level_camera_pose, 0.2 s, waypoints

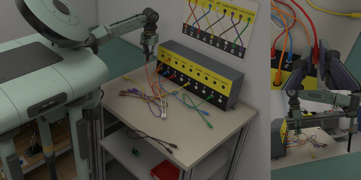R 102 840 1510, 3 100 3, -85 1 53, 11. Base. Camera 997, 2 58 82, 100 -3 0
R525710627503600503415501553011 B500500500

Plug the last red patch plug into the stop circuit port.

R535709634504600504431500573000
